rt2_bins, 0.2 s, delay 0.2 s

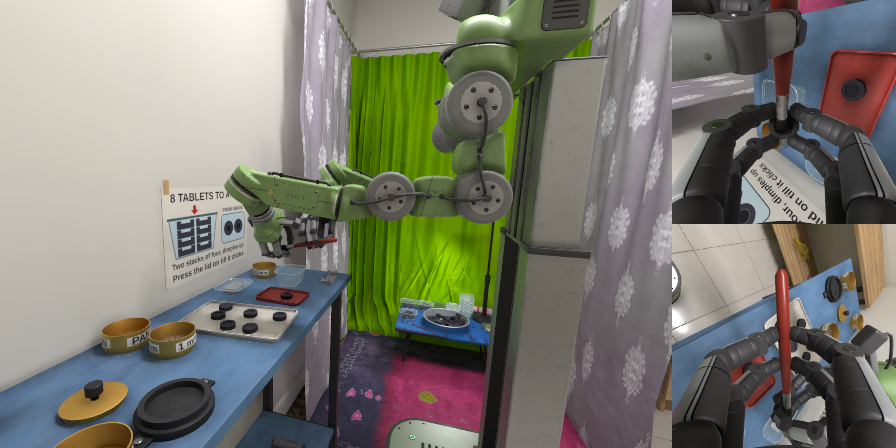R 431 126 169, 0 71 -71, 37 66 66, 6, tips 18 -11 146, 18 12 146, -18 12 146, -18 -10 146. L 531 104 136, 0 -70 -71, 0 71 -70, 9, tips 18 12 146, 18 -13 146, -18 -12 146, -18 12 145. Base. Camera 155 894 338, 27 -95 -15, -96 -27 3

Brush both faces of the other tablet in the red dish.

0 131 128 128 128 128 128 255 128 128 128 128 128 128 128 128 128 128 128 128 128 128 128 128 128 128 255 127 127 128 128 128 128 128 128 128 128 128 128 128 128 128
